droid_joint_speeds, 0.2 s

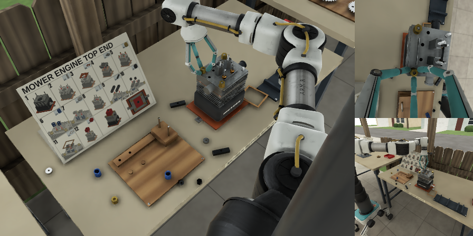R joints 89 71 -90 83 84 -100 -137, 494 -620 204, -20 -13 -97, -85 52 10, 21, tips 0 -17 200, 14 9 200, -15 8 200. Torso joints 399. Base. Camera 8 103 1024, 40 -48 -79, -77 -64 0

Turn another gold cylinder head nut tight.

[-0.01, 0.01, 0.02, -0.01, 0.02, 0.02, -0.02, 0.93, 0.000, 0.007, 0.000, -0.006, -0.004, 0.000, 0.016, -0.010, -0.002, 0.000, 0.000, 0.000, 0.00]
